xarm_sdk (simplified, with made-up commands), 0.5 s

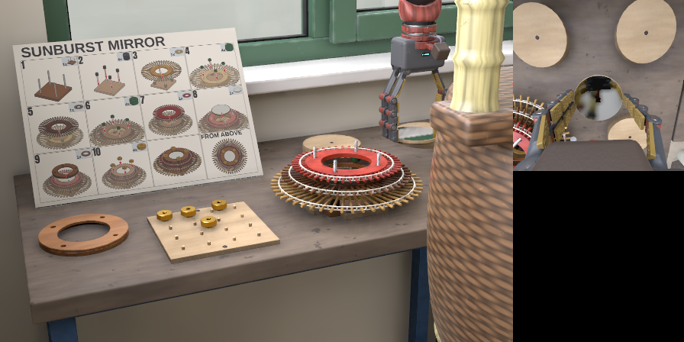R 593 -57 72, 0 0 -100, 10 -100 0, 94. Camera -647 569 474, 92 -23 -33, -25 -97 -3
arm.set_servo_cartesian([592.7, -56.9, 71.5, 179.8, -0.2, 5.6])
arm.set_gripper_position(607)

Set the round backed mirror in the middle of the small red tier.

arm.set_servo_cartesian([543.4, 12.6, 136.9, 179.8, 0.1, 5.6])
arm.set_gripper_position(537)
